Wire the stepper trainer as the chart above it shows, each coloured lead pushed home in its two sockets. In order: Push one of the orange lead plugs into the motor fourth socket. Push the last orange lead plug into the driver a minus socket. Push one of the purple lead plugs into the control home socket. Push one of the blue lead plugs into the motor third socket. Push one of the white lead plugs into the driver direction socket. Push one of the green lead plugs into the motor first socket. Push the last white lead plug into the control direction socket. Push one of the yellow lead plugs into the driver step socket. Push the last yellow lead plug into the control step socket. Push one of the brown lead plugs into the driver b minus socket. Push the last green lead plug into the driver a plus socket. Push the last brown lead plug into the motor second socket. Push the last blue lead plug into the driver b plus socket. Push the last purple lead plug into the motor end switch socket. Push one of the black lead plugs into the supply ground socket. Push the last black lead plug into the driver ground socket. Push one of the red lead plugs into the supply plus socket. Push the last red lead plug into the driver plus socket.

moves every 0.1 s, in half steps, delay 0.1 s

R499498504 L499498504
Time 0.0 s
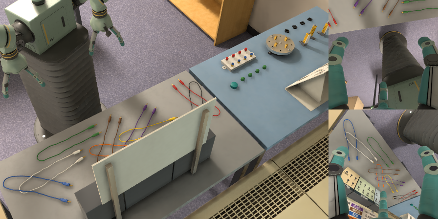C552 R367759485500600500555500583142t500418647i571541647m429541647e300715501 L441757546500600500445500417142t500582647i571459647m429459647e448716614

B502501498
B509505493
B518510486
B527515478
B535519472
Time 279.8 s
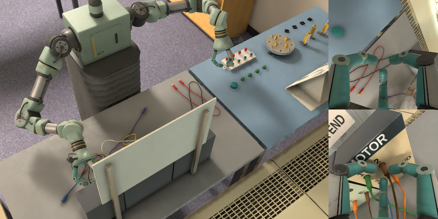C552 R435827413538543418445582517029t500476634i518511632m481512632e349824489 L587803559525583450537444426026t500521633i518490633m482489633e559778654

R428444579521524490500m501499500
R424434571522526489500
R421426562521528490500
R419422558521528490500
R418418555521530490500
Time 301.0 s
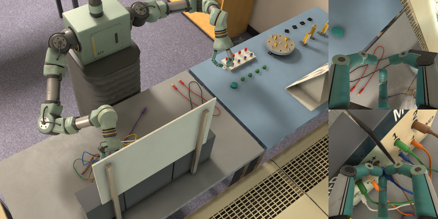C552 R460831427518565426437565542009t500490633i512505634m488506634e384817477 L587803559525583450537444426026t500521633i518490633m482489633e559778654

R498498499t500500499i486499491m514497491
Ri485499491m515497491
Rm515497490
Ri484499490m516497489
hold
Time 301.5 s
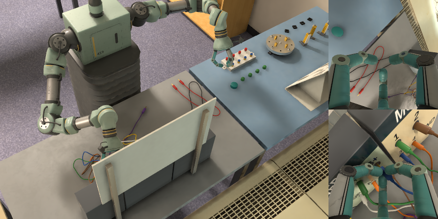C552 R460831427518564426437566541009t500490632i512506634m488506634e384817477 L587803559525583450537444426026t500521633i518490633m482489633e559778654

R498496499498500499500i483498489m517497488
R501494498495498497500
R502494497490496493500i482498488m518496487
R503496495488494489500
R503496495485492487500i481498487m519496486
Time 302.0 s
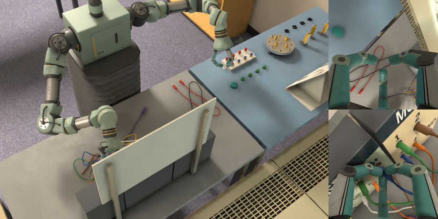C552 R460830426521561424438569538009t500490632i512506634m488506634e382818477 L587803560525583450537444426026t500521633i518490633m482489633e559778654

R503496495480490486500
R502496497484492489500i480498486m520495485
hold
R501496498495498497500i479497485m521494484
hold
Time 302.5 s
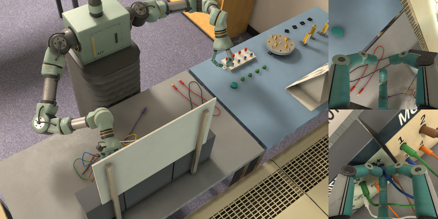C552 R461830425529552419442576528009t500490632i512506634m488507634e377819478 L587803560525583450537444426026t500521633i518490633m482489633e559778654

Ri479496484
Ri478496483m522494483
hold
Rt500498500i479497483m521495482
R497496501t500492500i485500484m516498484
R496496502i486501484m515499484
R495496504t500494501i486501485m514499485
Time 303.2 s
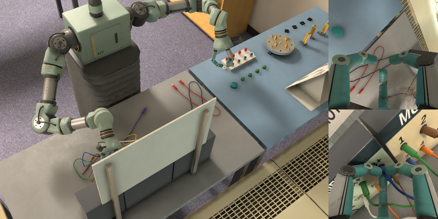C552 R461830425529551419442577527011t500487631i513507632m488507632e376819478 L587803559525583450537444426026t500521633i518490633m482489633e559778654

hold
R495494507t500491503i489501490m511500489
R492494512t500491503i490502491m511501490
R490494515t500490503i491502492m510501490
R489496516i492501494m509501492
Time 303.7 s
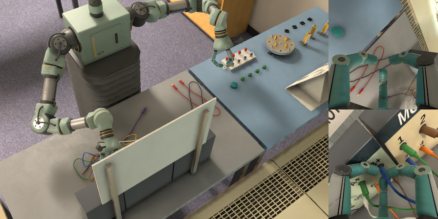C552 R461830426530550419442577527016t500482632i511509628m487508629e376819478 L587803559525583450537444426026t500521633i518490633m482489633e559777654

Ri493501495m509500493
R492496512t500501500i494501497m508500495
Rt500504499i496499499m506500497
Rt500505499i498497500m505500498
Ri500497501m503500499
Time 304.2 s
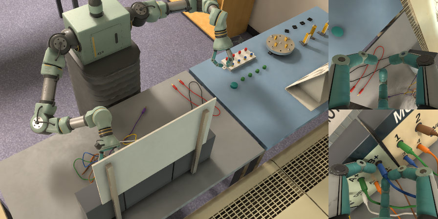C552 R460830428530551419442577527020t500477633i509513627m490512627e375820479 L587803560525583450537444426026t500521633i518490633m482489633e559777654

Ri501497502m501500502
Ri502497502m499499503
Ri503498502m497499504
R498500496498500499500i503499502m495499504
R498508492493496493500i505500502m494499505
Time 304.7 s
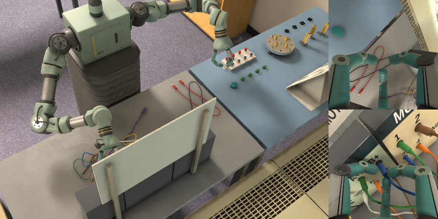C552 R460830428529551419442577527018t500480633i512510630m492513628e375820479 L587803560525583450537444426026t500521633i518490633m482489633e559778654

R499516484485492487500m493498505
R498514489484492489500i503500501m493497503
Rm494497502
R496500502m495498501
hold
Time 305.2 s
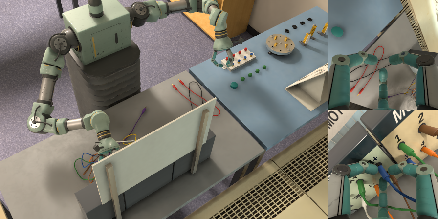C552 R460832426535542416446582518023t500480633i517510632m482509633e370821480 L587803559525583450537444426026t500521633i518490633m482489633e559778654

hold
Rt500504500i498498500m505500499
Rt500505500i496497500m507499499
R497498501t500505500m507499499
Rt500504500i496498500m506499499
